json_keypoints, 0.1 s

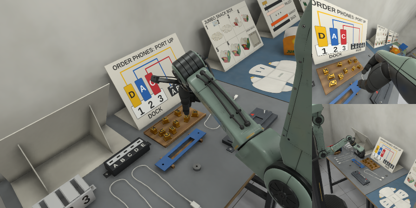R 431 -275 156, 13 -2 -99, 19 -98 4, 11, tips 19 35 148, 21 77 150, 8 53 90, -13 48 80. Base. Camera 115 357 660, 48 -68 -56, -86 -49 -14
{"arm": {"points": [415.3, -272.6, 275.3, 427.6, -259.4, 155.7, 433.4, -289.6, 156.9], "thumb": [19.5, 35.0, 148.5], "index": [21.0, 77.2, 150.1], "middle": [8.0, 52.6, 89.6], "ring": [-13.3, 48.5, 79.9]}, "base": [0.0, 0.0, 0.000]}

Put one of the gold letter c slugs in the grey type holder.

{"arm": {"points": [432.1, -256.9, 267.0, 450.4, -246.3, 147.8, 448.9, -277.1, 148.9], "thumb": [19.3, 35.0, 148.5], "index": [20.9, 77.7, 150.1], "middle": [8.0, 52.4, 89.6], "ring": [-14.1, 48.5, 79.8]}, "base": [-0.1, 0.0, 0.000]}
